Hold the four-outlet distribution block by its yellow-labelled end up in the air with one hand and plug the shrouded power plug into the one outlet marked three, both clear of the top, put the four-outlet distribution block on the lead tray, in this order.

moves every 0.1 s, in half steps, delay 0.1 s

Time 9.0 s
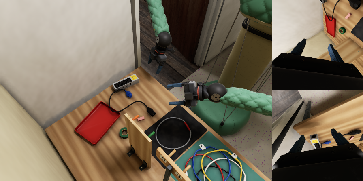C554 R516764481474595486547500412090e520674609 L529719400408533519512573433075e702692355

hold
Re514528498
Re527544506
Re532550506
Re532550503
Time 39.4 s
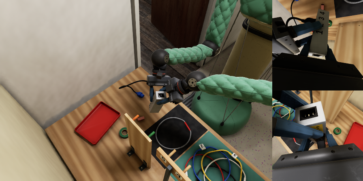C554 R517734400492572431402482492050e610749510 L516722397427569505506513401044e664641345

L503496503500500500500
hold
L513490502
L530474500
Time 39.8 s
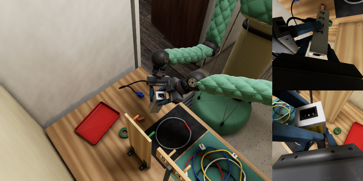C554 R516734399492572431402482492050e610749510 L516722397428569505506513401056e664641345

L547456498
L560444498
R493492504501498504500 L552450499
R476486506504492510500 L530472500
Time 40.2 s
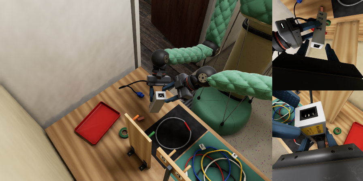C554 R516734399492572431402481492050e610749510 L527713396427569505506513401056e673636341

R456478510509486516500 L510490502
R437472514512480522500 L503496503
R430468517513478523500 L503496503
R432468518514478525500 L504494504
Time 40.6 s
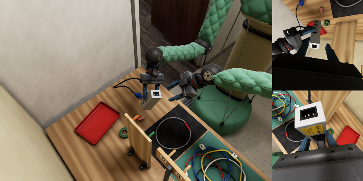C554 R506730401490576435407470479050e597747512 L529710395428569505506514401056e676633340

R434466516513478526500e399470516 L508492503
R434468513513478526500 L510490502
R434472508514478525500 L510492502
R432478502514478525500 L508492500
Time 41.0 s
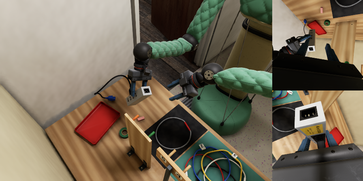C554 R491724404486580442419457460050e577742517 L530709396428569505506513401056e677632339

R428486495513478526500 L508494500
R427494487513478526500 L507494502
R429500481514478525500 L507494502
R428506473514478525500 L508492500
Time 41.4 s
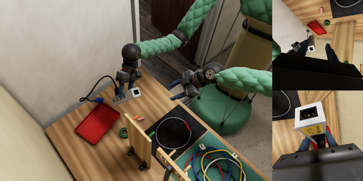C554 R474723402480583448436449442050e561734518 L531709396428569505506513401056e678632339

R431514465514480525500 L510492502
R430520458513480526500 L510492502
R429528451514480528500e446446460 L508492500
R428534446513480526500 L508492500
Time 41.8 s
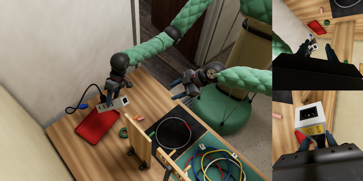C554 R457729394473584454457446428050e548724515 L532708396428569505506513401056e680631338

R430538442513480523500 L508492500
R430538442514480525500 L508492500
R434538444513480526500 L508492500
R440538451513480526500 L510492502
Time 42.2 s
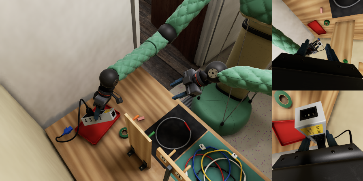C554 R440738381465584458478449417050e538713505 L533707395428569505506513401056e681631338

R447538464514478525500 L510492502
R457536479516478524500 L510492502
R470536497517478522500 L508492503
R482538513517476522500 L507492502
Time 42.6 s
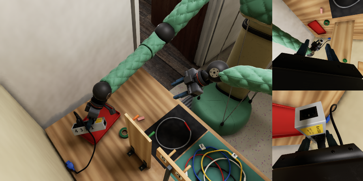C554 R428748375457582462501458409050e533703496 L534706395428569505506513401056e682630338

R493538531519476521500 L508492500
R503538543519476518500 L508492500
R506534548519476518500 L507494502
R507536553519476518500 L507494502
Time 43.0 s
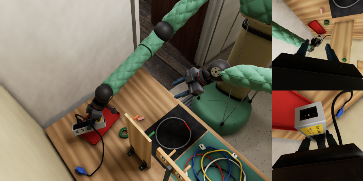C554 R426758382452580466523474406050e532704500 L535704395428569505506513401056e683629337

R509536551519476518500e493506528 L510494502
R507538553519478518500e491504529 L508492500
R506532548518480517500 L508494500
R506526540515482514500 L508494500
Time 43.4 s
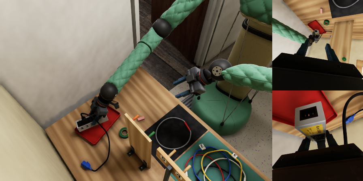C554 R427767393447579469541492409050e531708512 L536703395428569505506513401056e684628337

R506512524508488509500 L508494500
R505504512504494504500
hold
hold
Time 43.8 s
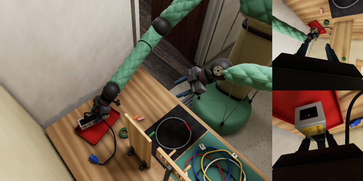C554 R428771397445577469549500413050e530710519 L537703395428569505506513401056e685628337

hold
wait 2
R504492502
L506498500
hold
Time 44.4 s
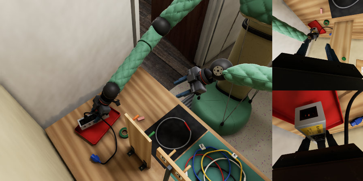C554 R428770397445577469549500413050e530710519 L537703395428569505506513401056e684628337

R503492500
hold
R504498502
R506526500 L504496502
R507550499499498501500
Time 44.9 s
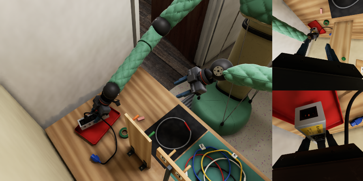C554 R428771397445577469549500413050e530710519 L537703395428569505506513401056e685628337

R508550500
R507532502
R504516502
R504502502
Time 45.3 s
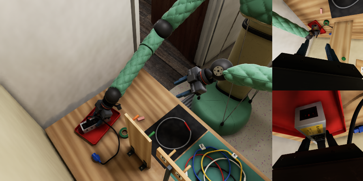C554 R428782397445577468549500413050e533712515 L537703395428569505506514401056e685628337

R504498502
hold
hold
R501500501501500501518
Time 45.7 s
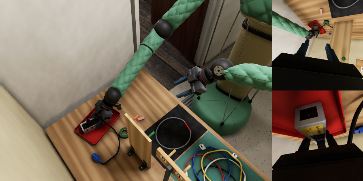C554 R429782397445577468550500413050e533712515 L537703395428569505506513401056e685628337

hold
R501500501500500500500
hold
R504490502
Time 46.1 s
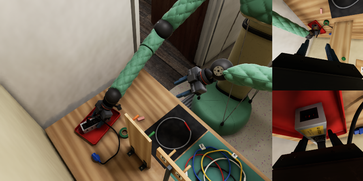C554 R428783397445577469550500413068e533712514 L537703395428569505506513401056e685628337

R511476503
R518458505
R526438509
R531428510
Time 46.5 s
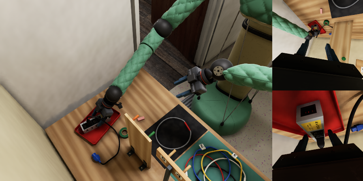C554 R431777398445577469549500413068e533712518 L537703395428569505506514401056e685628337

R531426510e489494515
R529426509e488490514
R527438506
R520452504
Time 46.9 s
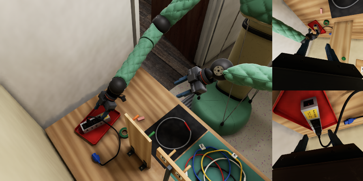C554 R437762400444577469550501413068e531713527 L537703395428569505506513401056e685628337

R513472502
hold
hold
hold
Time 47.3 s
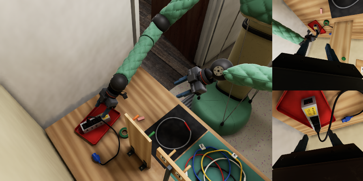C554 R439758400445577469550500413068e531713529 L537703395428569505506513401056e685628337

hold
hold
R521464503
R538432506
R544418507
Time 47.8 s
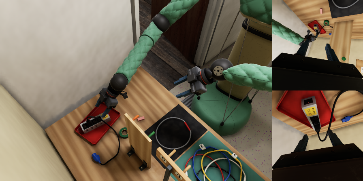C554 R440755400445577469550500413068e530713530 L537703395428569505506514401056e685628337

R542428505
R528454502
R511484501
hold
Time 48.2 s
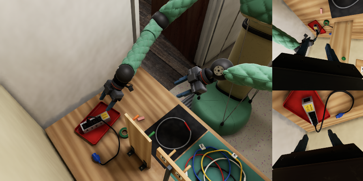C554 R448741401445577469550500413068e530713534 L537703395428569505506513401056e685628337

hold
hold
hold
hold
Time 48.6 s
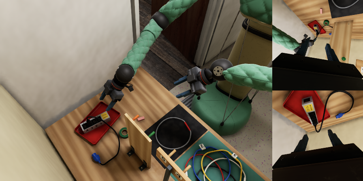C554 R448741401445577469550500413068e530712534 L537703395428569505506514401056e685628337

hold
hold
hold
hold
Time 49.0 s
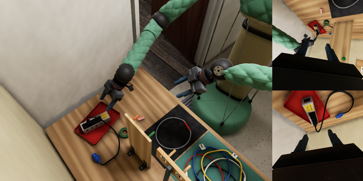C554 R448741401445577469550500413068e530712534 L537703395428569505506513401056e685628337

hold
hold
hold
hold
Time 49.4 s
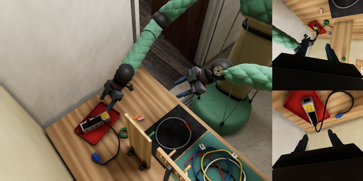C554 R448741401445577469550500413068e530712534 L537703395428569505506513401056e685628337

hold
hold
hold
hold
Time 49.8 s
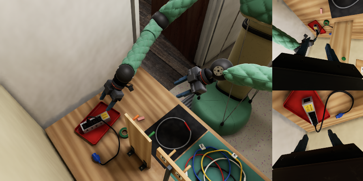C554 R448741401445577469550500413068e530712534 L537703395428569505506513401056e685628337

done
